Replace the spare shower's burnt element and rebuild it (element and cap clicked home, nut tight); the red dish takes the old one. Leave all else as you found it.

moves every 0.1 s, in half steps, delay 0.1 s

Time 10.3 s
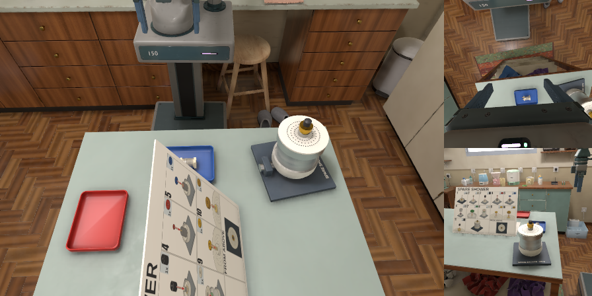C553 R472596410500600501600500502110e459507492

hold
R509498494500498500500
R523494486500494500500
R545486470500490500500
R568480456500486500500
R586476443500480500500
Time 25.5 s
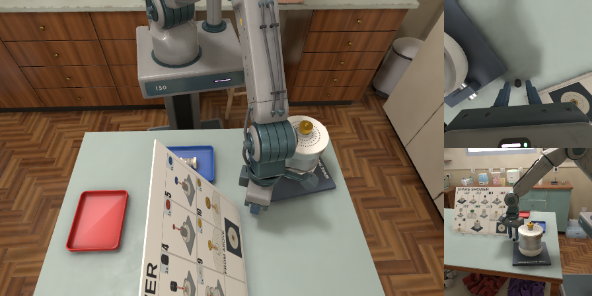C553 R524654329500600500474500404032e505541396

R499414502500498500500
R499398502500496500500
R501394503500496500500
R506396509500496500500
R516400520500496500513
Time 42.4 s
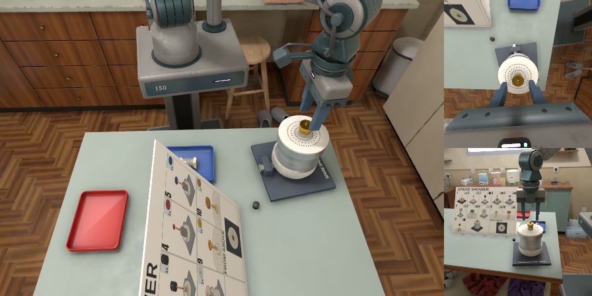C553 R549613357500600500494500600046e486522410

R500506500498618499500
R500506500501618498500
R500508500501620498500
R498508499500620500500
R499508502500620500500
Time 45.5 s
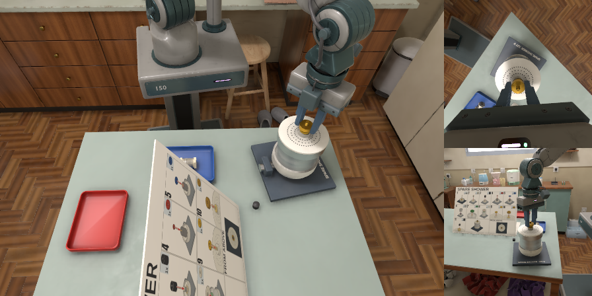C553 R549619357500600500582500443027e498521418

R499502497499374502500
R501502498499372502500
R501502498498372503500
R501502498498374503500e477506476
R501502498499374502500
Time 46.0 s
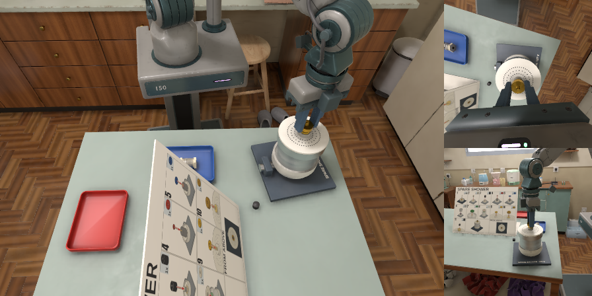C553 R548619357500600500587500549027e493522414

R502502497499374502500
R501502498499372502500
R503502499499372502500
R503502499499374502500
R503504499499374502500
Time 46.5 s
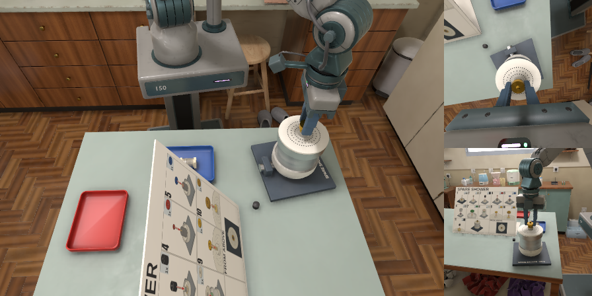C553 R548619357500600500495500600027e486523408

R503504499499374502500
R503502499499374502500
R502502501501374503500
R502502501501372503500
R502500501501376503500
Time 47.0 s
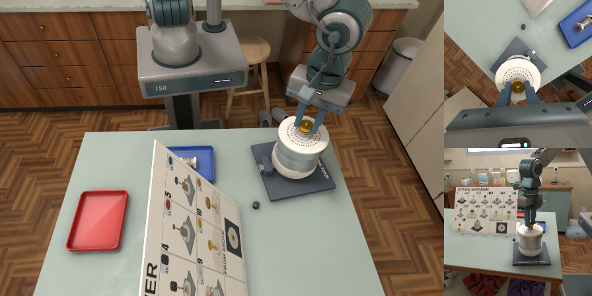C553 R548619356500600500408500540027e481526402

R501500503502390501500
R501500503502410501500
R501502503502446501500
hold
hold
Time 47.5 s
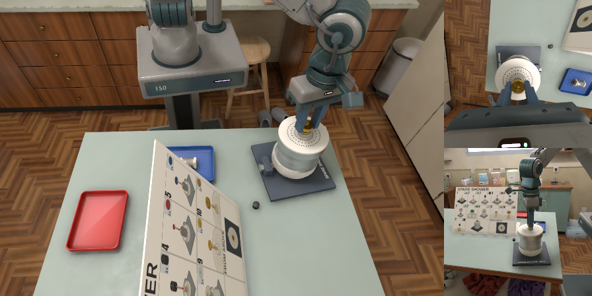C553 R549619356501600500406501466027e476529397

hold
R501502503502500501513
hold
hold
hold
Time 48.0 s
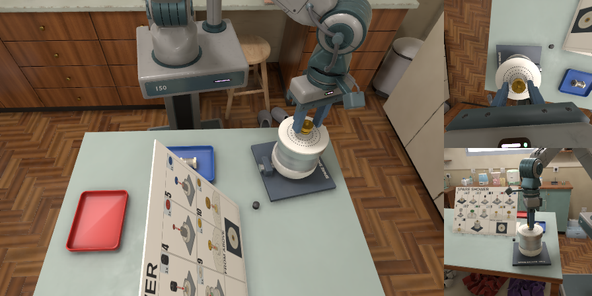C553 R549619357500600500406500465040e476529397

R500498500500518500500
R500498500500550500500
R500500500498584499500
R500500500498608499500
R498500499500620500500
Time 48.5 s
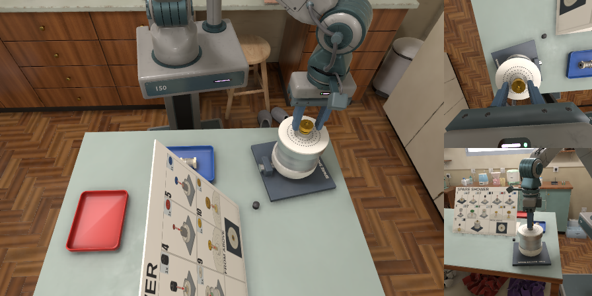C553 R549619357500600500400500506040e478528399

R498498499500626500500
R500500500498626499500
R500498500498626499500
R500500500501626498500
R500498500501626498500
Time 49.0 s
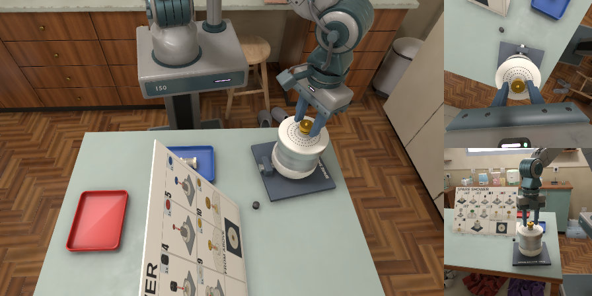C553 R549619357500600500460500592040e484524406

R500500500498626499500
R500500500498626499500
R500500500501626498500
R500500500501626498500
R500500500500626500500
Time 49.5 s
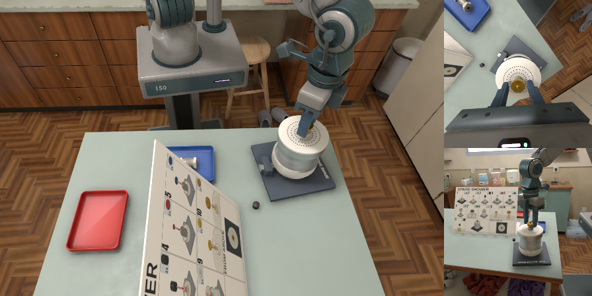C553 R549619357500600500573500568040e491522412

R499500502500626500500
R500498500499628497500
R500498500499626497500
R500500500500626500500
R500500500500626500500
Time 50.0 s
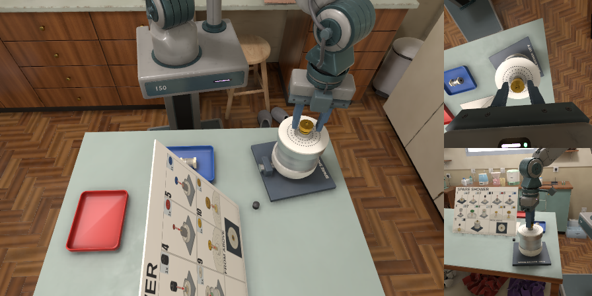C553 R549619357500600500597500475040e495522416

R500500500501626498500
R500500500499626497500
R498500499500626500500
R500500500500626500500e516500512
R500500500500614500500
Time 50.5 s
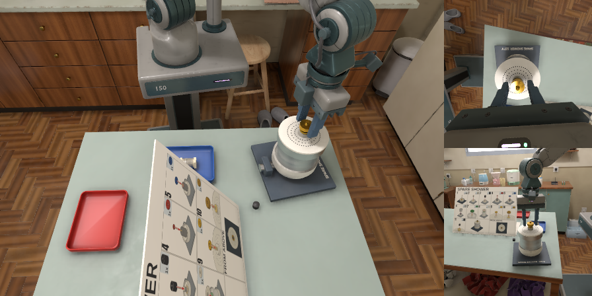C553 R549619357500600500520500402040e501522420

R499500502498594499500
R500500500498564499500
R500500500500538500500
R498500499500518500460
hold
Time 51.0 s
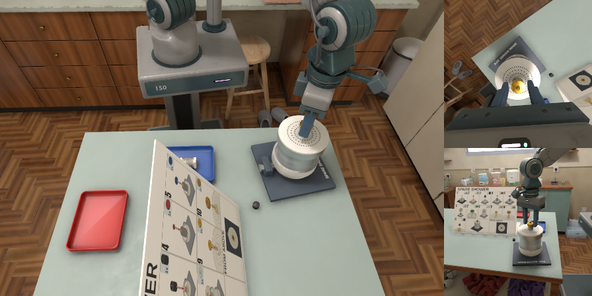C553 R549619357500600500458500409040e504522423

hold
hold
R500500500500482500500
R500500500500450500500
R500500500500418500500
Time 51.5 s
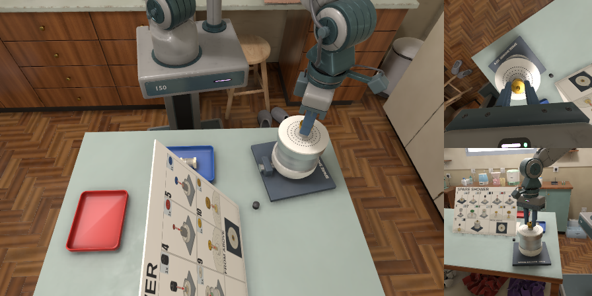C553 R549619357500600500465500406027e504522423

R498498499500392500500
R498498499499380502500
R498498499499374502500
R498498499501374503500
R498498499499374502500
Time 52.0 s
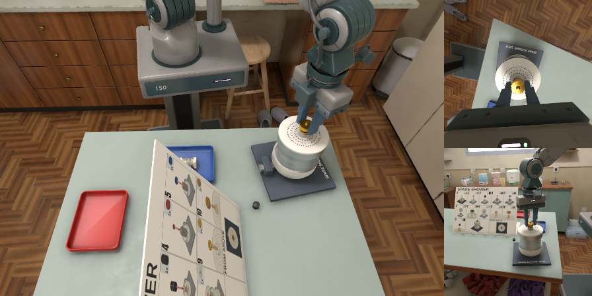C553 R549619357500600500559500419027e499521419

R499498497499374502500
R499498497499374502500
R499498497499372502500
R501498498499372502500
R501498498499374502500
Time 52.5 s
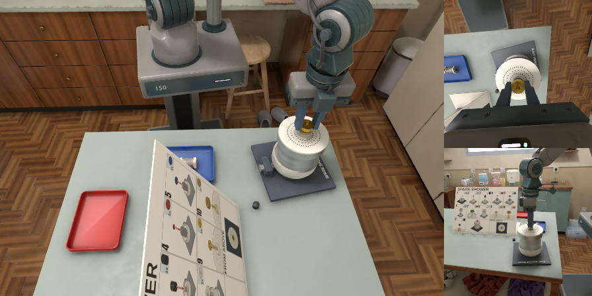C553 R548619357501600501596499528027e493522414

R501498498499374502500
R502498497498374503500
R502498497499374502500
R501498498497374501500
R503498499497372501500
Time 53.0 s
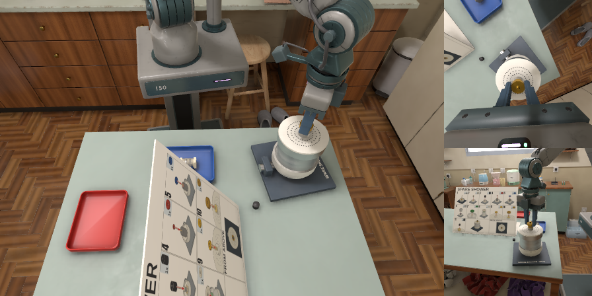C553 R548619357500600501528499596027e489523410

R503498499499372502500e474510474
R503498499499374502500
R503498499500374500500
R502498501500372500500
R502498501500372500500
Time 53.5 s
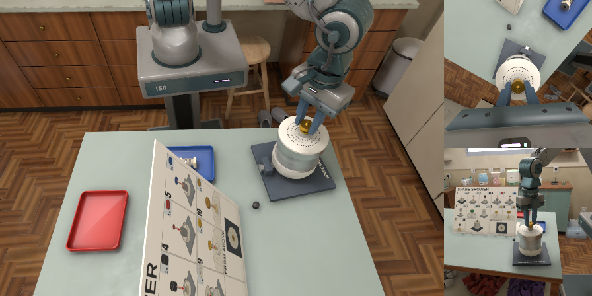C553 R548619357500600500419500559027e481525403

R502498501502374501500
R502498501501384503500
R502498501501398503500
R501498503500428500500
R501498503500464500500
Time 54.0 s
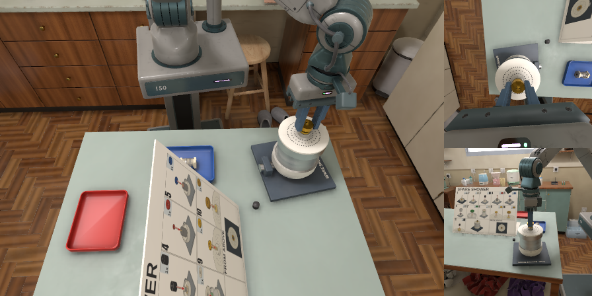C553 R548619356500600500403500474027e477528398

hold
hold
R500500500500500500500
hold
hold
hold
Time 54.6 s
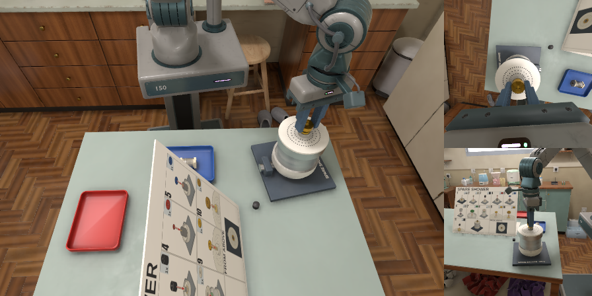C553 R548618356500600500406500465027e476529397

R500500500500500500513
hold
hold
hold
R499500502500504500500
R499498502500528500500
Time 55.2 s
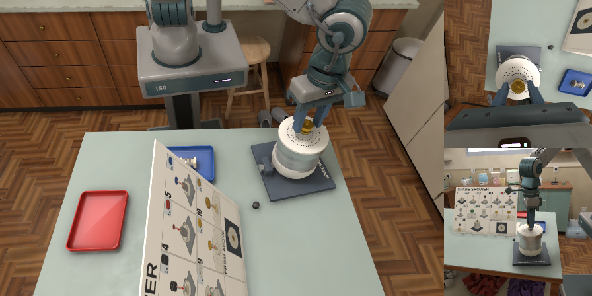C553 R549619356500600500406500465040e476529397

R499498502500560500500
R500498500500588500500
R502498501500606500500
R500498500498614499500
R500500500498616499500
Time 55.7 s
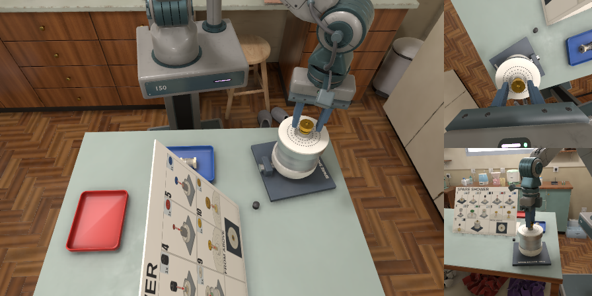C553 R549618357500600500405500531040e479527401

R500500500499616497500
R501500498501618498500
R498500499500618500500
R500500500500616500500
R500500500498616499500
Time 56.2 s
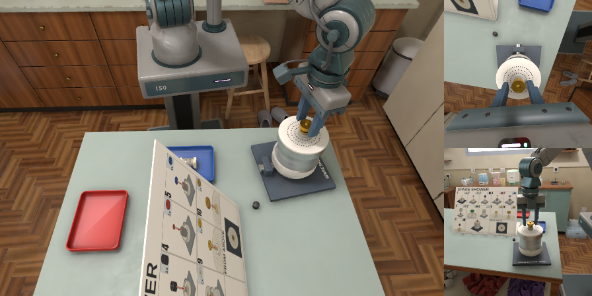C553 R549619357500600500478500597040e485524407

R500500500499616497500
R499498502501616498500
R499500502500616500500
R498500499500616500500
R500500500500616500500
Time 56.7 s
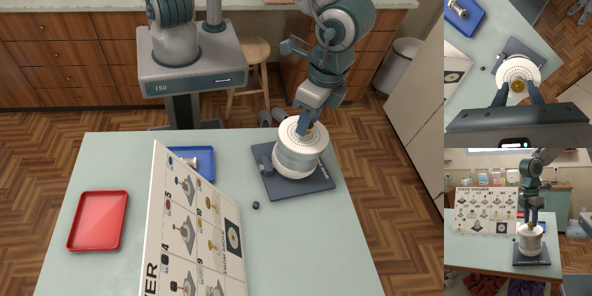C553 R549619357500600500578500562040e492522413

R500500500499618497500
R500500500499618497500
R500500500500616500500
R500500500500616500500
R500500500501616498500
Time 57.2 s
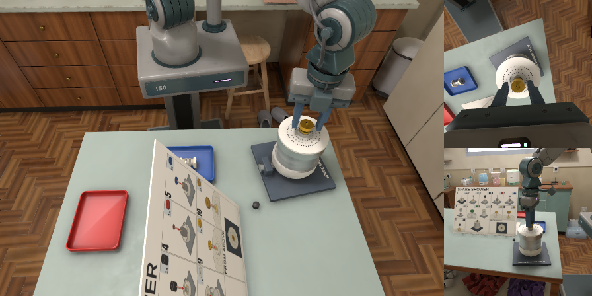C553 R549619357500600500597500474040e495521416

R500500500499616497500
R498500499500602500500
R500500500500582500500
R500500500500554500500
R500500500498530499460
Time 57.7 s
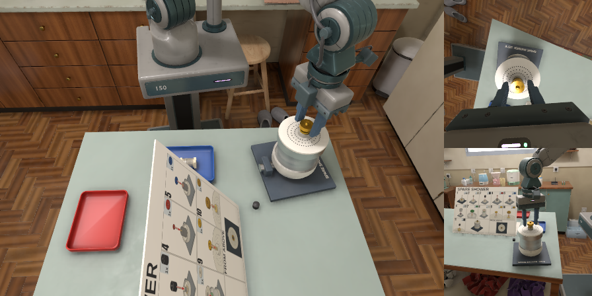C553 R549619357500600500542500409040e500522420

R500500500500512500500
R500500500500504500500
hold
R500500500500498500500
R500500500500472500500
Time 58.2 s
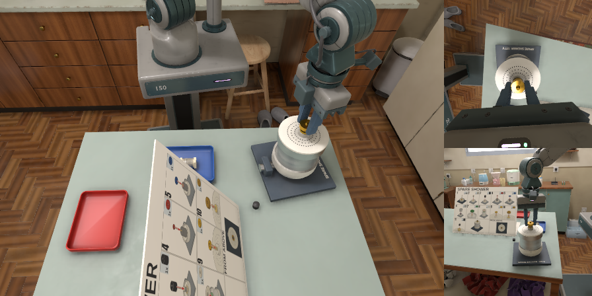C553 R549619357500600500534500406027e501522420

R500500500500440500500
R500500500500408500500
R501500498500388500500
R501500498499378502500
R501498498499376502500
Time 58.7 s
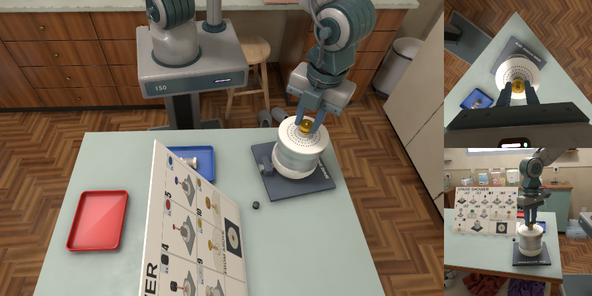C553 R549619357500600500591500459027e497521417

R501498498499376502500
R501498498499376502500
R501498498499374502500
R501498498499374502500
R501498498499374502500
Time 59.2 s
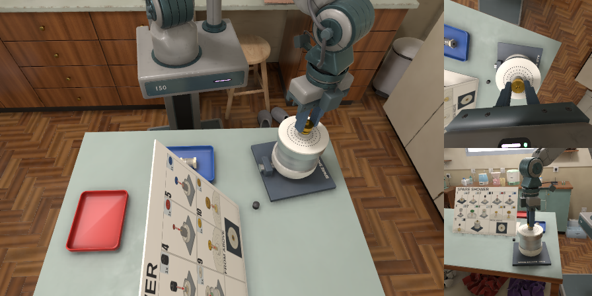C553 R548619357501600500585499553027e492522414

R501498498499376502500e477506476
R501498498499376502500
R501498498499374502500
R501498498499374502500
R503496499499374502500
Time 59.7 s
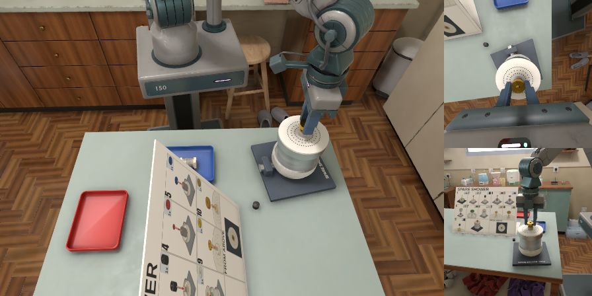C553 R548619357500600501490499600027e487523408

R503496499499376502500
R502494501499376502500
R502494501500388500500
R500498500500406500500
R500500500500440500500
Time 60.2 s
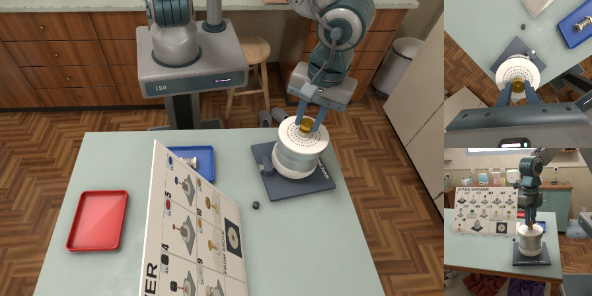C553 R548618357500600500409500542027e481525403

R500500500500474500500
hold
R500500500500500500500
hold
R500494500
R500486500
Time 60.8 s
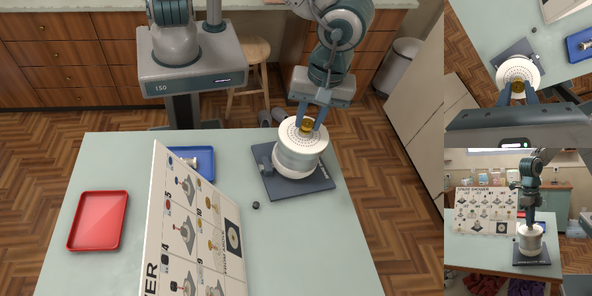C553 R549618357500600500403500524027e480526402

R500476500
R500468500
R504464493500506500500
R511468483500512500500
R522492465500516500500
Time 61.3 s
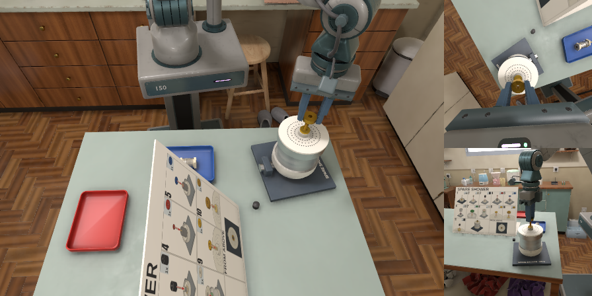C553 R549611356500600500404500527027e480525403

R533520445500518500500
R541544429500520500500
R546554420500524500500
R546562420498526499500
R544572426498526499500
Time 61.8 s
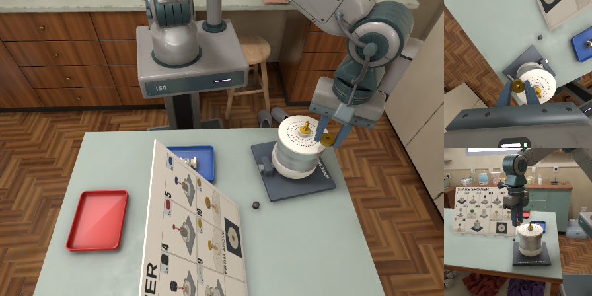C553 R557617342500600501409499542027e489536393

R537584438498526499500
R528596452498528499500
R518604469498528499500
R511606483498526499500
R504592493498520499500
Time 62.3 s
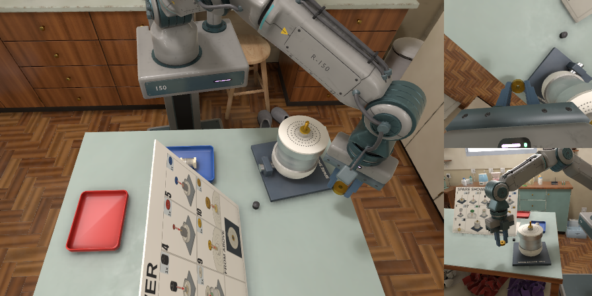C553 R566639328500600500422499562027e501555382

R501574498498516499500
R498554499
R500538500500504500500
R500522500
R500510500
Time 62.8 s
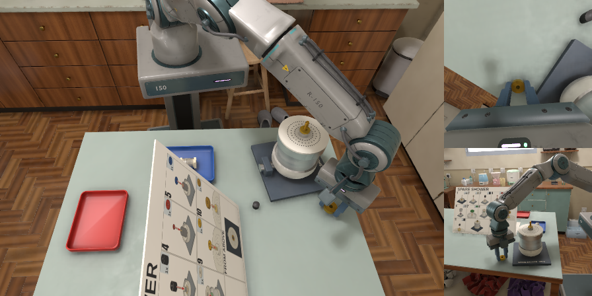C553 R566658327500600500430500571027e504564379

R499504502
hold
hold
R500500500500500500500
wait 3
R500500500500500500519
hold
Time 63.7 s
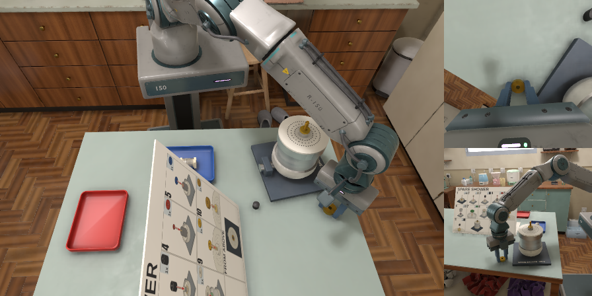C553 R566658327500600500430500571027e504564379

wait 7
R498500499
hold
hold
hold
R499482502
R499464502500504500500
R499446502500522500500
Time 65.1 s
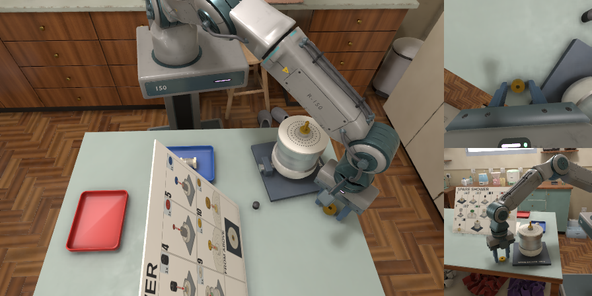C553 R566656327500600500430500571046e504564379

R499436502500544500500
R498420503501568498500
R495406508501582498493
R488402519500592500500
R482406531500598500500
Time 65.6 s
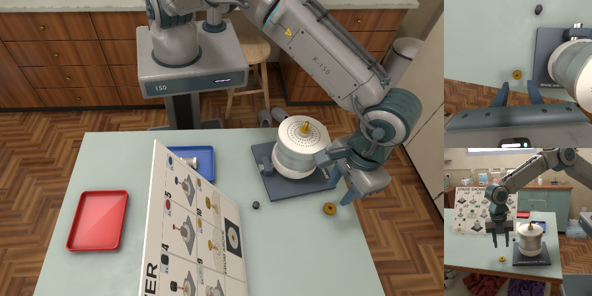C553 R565637328500600500474500597039e503554385

R473414547500600500500
R464422557501600498500
R459434569501596498500
R457442575501592498500
R457452572500582500500
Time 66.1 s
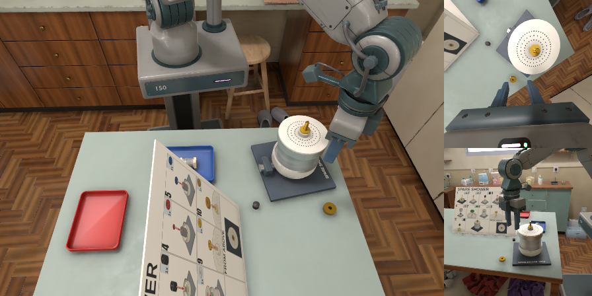C553 R557617342500600500557500582039e499534400

R459460564500572500500
R471472550500560500500
R479482537503548499500
R487496525502536501500
R491508514500530500500
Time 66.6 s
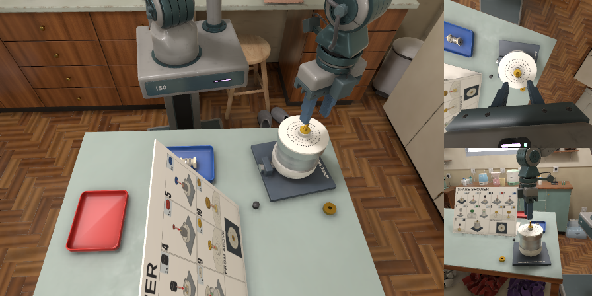C553 R549609356500600500593500537039e493520417

R496514507500524500500
R498516503500520500500
R497512501500514500500
R499506502
hold
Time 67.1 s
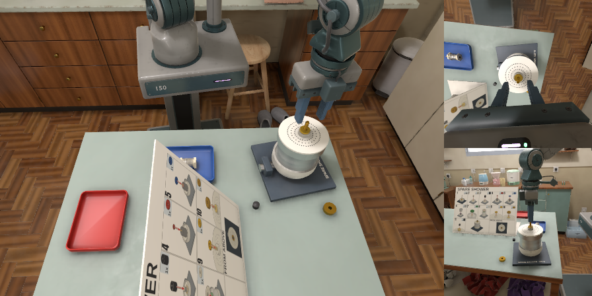C553 R548612357500600500597500523039e493520417

R500500500
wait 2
R500510500
R500522500
R500534500
R500536500
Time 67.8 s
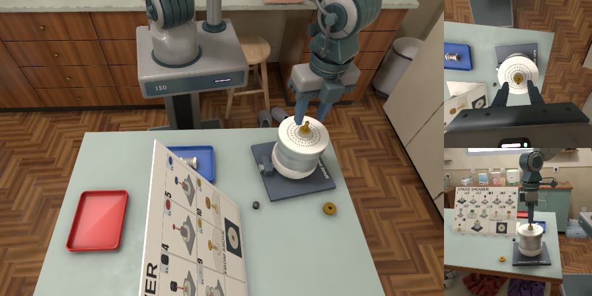C553 R548614357500600500597500523039e493520417

R500532500
R500524500
R498514499
R498508499
hold
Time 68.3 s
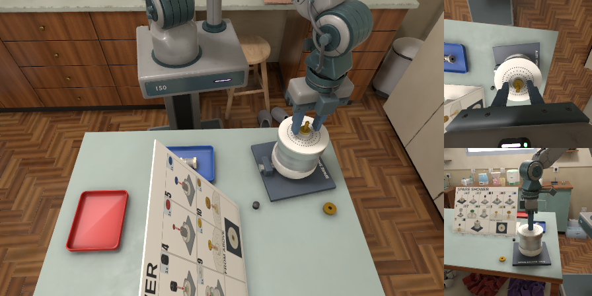C553 R548622357500600500597500523039e495522415

hold
R500500500500500500478
hold
hold
hold
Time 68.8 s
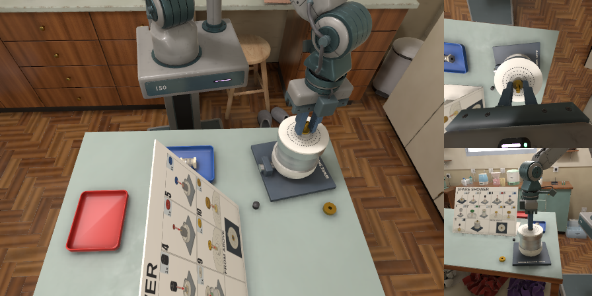C553 R548622357500600500597500523021e495522415

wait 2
R499488502
R499474502
R500456500
R499448502
R495452508
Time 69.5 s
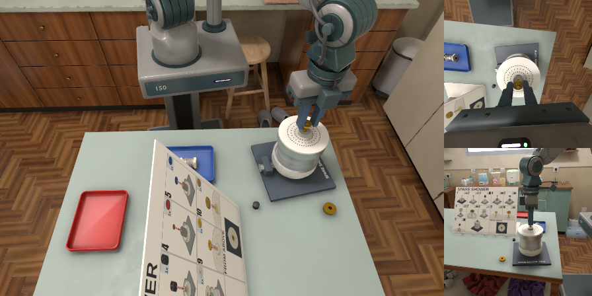C553 R548614357500600500597500523021e493520417

R489468521
R477498540
R469528556
R461548570
R457558575
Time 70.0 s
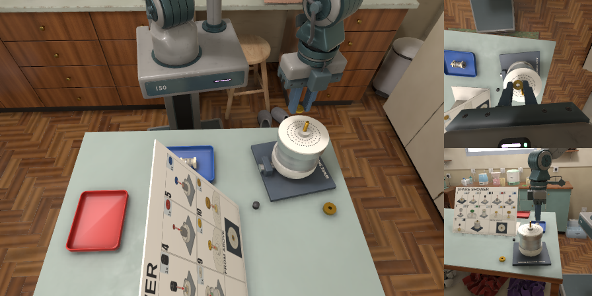C553 R543614366500600499597500523021e490516423

R459566571
R465576563
R471588550
R479598537
R486602522
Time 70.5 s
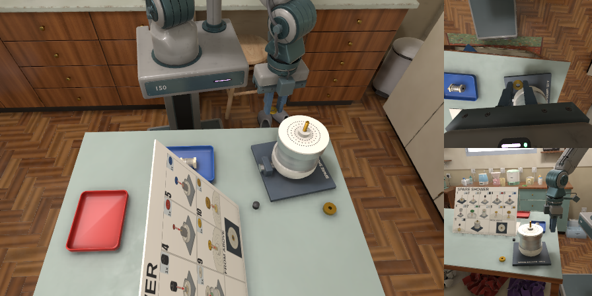C553 R534634382500600499597500523021e487514428

R494600510
R498586503
R500568500
R500548500
R500534500
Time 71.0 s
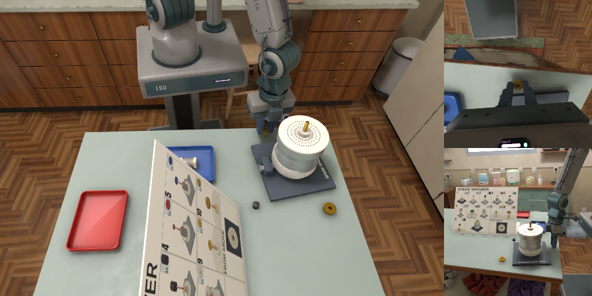C553 R533656384500600500597500523021e497522417

R500520500
R498510499
R498504499
hold
hold
R500500500
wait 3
R500500500500500500518
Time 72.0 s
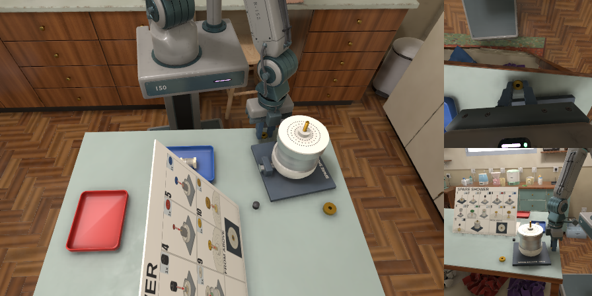C553 R533659384500600500597500523021e499524414

hold
hold
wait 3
R500490500
R500474500
R498444499
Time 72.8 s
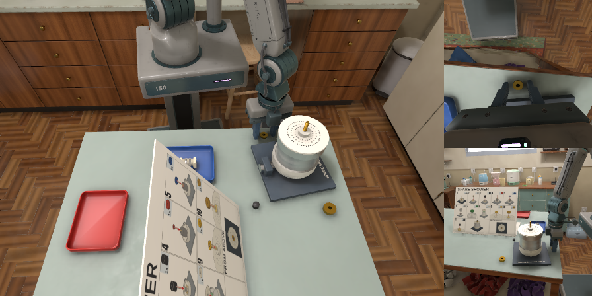C553 R533659384500600500597500523039e499524415

R498418499
R502400497
R506392490502500501504
R514394474
R523400460
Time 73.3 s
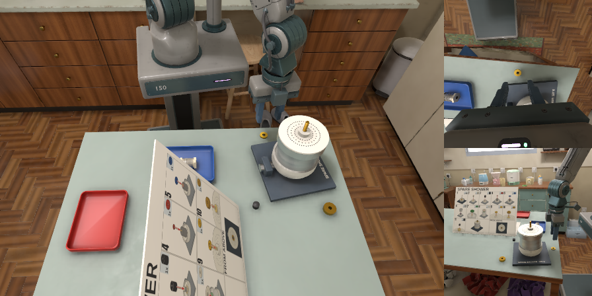C553 R534635382500600500597500523043e488514427

R533412445500500500500
R540422433
R542432422
R542442422
R537458434
